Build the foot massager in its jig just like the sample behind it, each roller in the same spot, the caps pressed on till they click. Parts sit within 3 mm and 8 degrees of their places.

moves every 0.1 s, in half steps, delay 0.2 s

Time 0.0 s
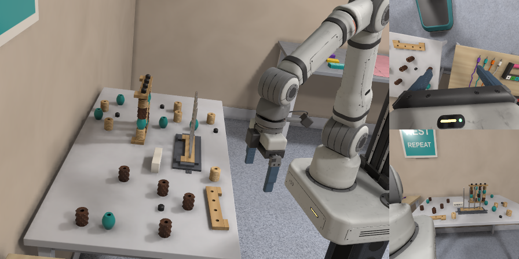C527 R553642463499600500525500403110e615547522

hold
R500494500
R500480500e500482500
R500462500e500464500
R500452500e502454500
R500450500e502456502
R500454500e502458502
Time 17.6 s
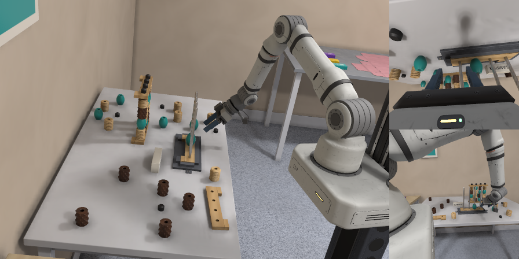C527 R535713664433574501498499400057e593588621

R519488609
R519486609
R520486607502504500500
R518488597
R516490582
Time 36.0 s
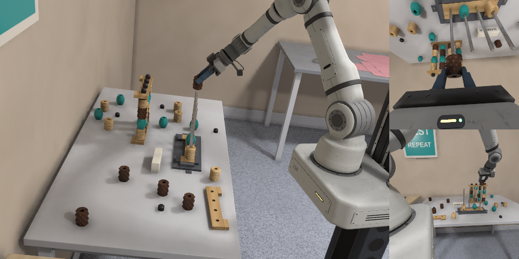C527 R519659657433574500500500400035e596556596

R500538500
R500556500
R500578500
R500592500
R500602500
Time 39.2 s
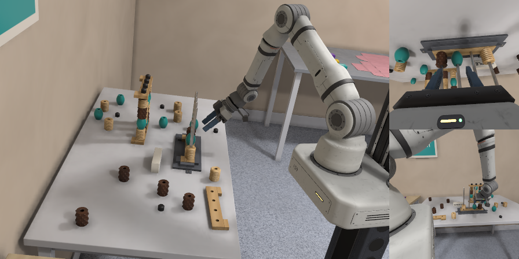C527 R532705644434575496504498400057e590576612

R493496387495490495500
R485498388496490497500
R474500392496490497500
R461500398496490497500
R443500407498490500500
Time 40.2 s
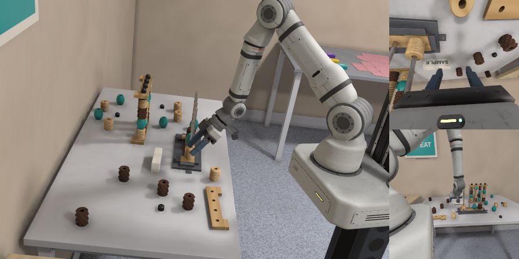C527 R515705591439577483519494402057e569569587

R394504469501492504500
R393504473503492505500
R395504475503492505500
R395504475503494505500
R405504477503494505500
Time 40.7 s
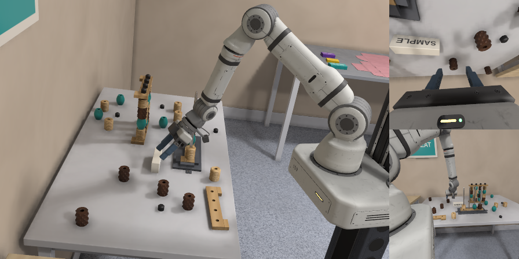C527 R487706581438576480526496404057e557576576

R418504480
R437502487502496502500
R455500490502498502500
R472500495502498502500
hold
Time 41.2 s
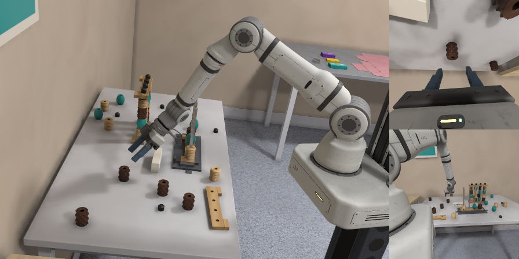C527 R464707576437575479531499405057e548585570

hold
R500498500
hold
hold
R500512500
R498528500
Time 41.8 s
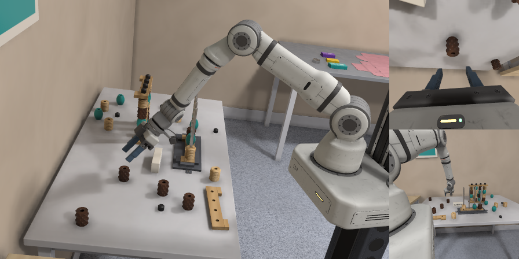C527 R460707575437574479532500405057e547587570

R496546499
R494556499
R494554499
R494548499500502502500
R496536499
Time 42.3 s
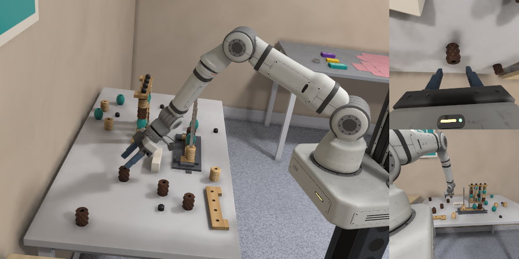C527 R459714575437574479532500405057e544594570

R498526500
R498512500
hold
hold
hold
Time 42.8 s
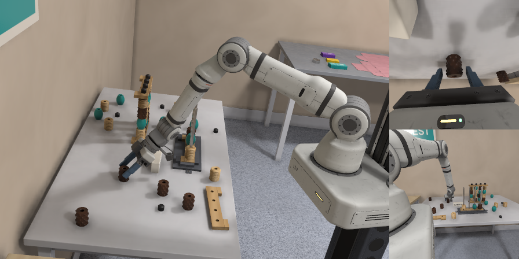C527 R458725575436574479531500405057e541602571

hold
R500498500502500500460
R500498500502500500460
R500500500500500500460
R502500500498500500460
R502500500500500500460
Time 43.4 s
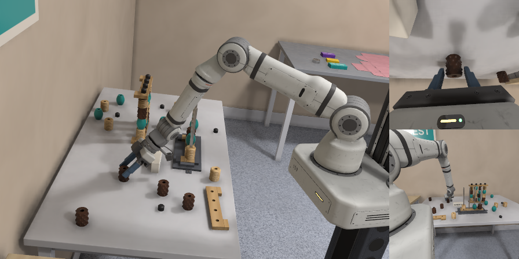C527 R458724574436574480531501405044e541602571

hold
R500496500
R500480500
R500458500
R502430502
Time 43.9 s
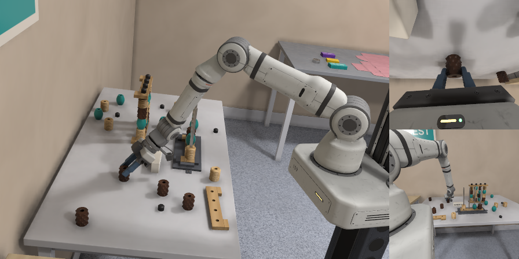C527 R458724574436574479531501405035e542601571

R507410507
R524404525498504498500
R542408540498506498500
R554416552498508498500
R561424559500508498500
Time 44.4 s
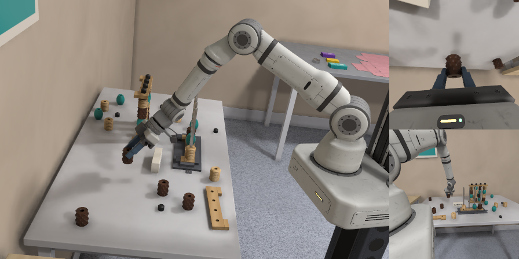C527 R460706577436574480530501405035e548586570

R564428562500508498500
R566432564498510498500
R566434564498510500500
R568434565500510500500
R568436563500510500500
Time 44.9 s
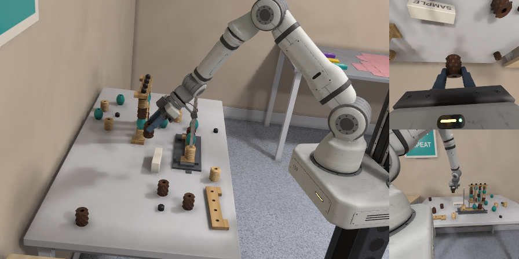C527 R476686592436575485523500403035e563567575

R570436563500510500500
R570438563500512500500
R572438563500512500500
R572438563500512500500
R574442564502512500500
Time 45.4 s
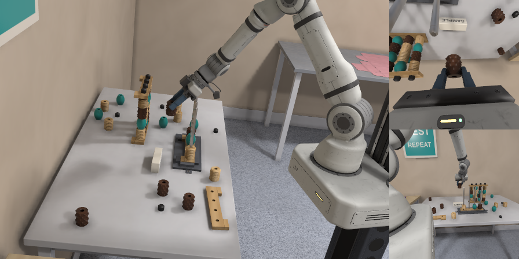C527 R496667610434575492512499401035e581554578

R572448563502512500500
R567460558500510500500
R551484546500508500500
R535510533
R517526517500502500500
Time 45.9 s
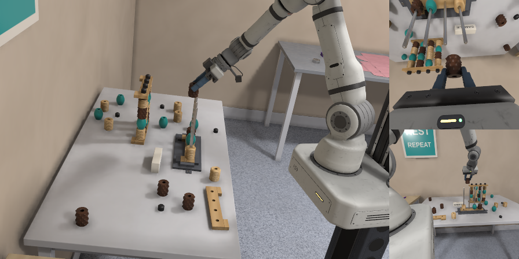C527 R515654627433574499502500400035e597545578

R507528507500502500500
R500518500
hold
hold
hold
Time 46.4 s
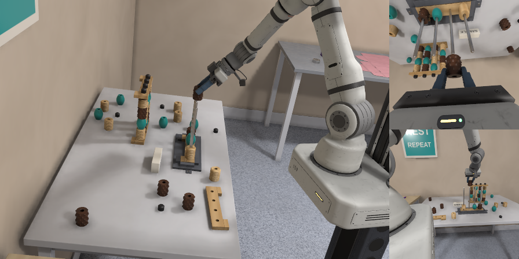C527 R518659630433574500500500400035e597546582

R500508502
R500516502
R500522502
R500526500
R500540500
R500558500
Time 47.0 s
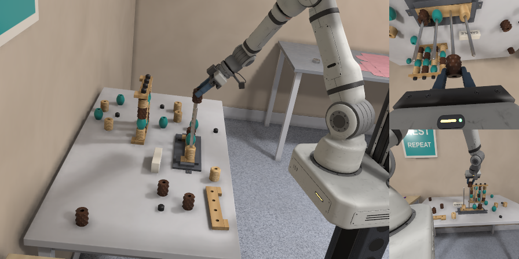C527 R518663630433574500500500400035e596548583

R500578500
R500592500
R500600500
R500602500
R502600500
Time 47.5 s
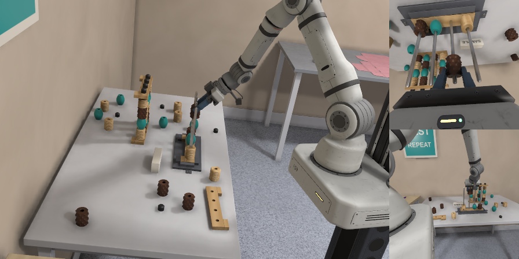C527 R518682630433574500500500400035e589557592

R502594500
R502580500
R500564500
R500546500
R500532500
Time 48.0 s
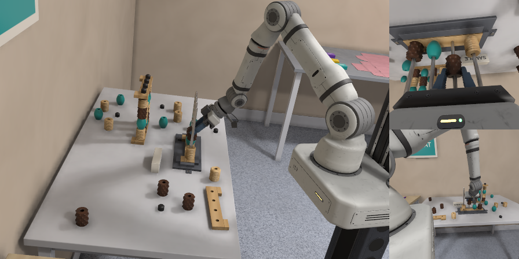C527 R518706630433574500500500400035e579574603

R502516500
hold
hold
R500500500500500500522
hold
hold
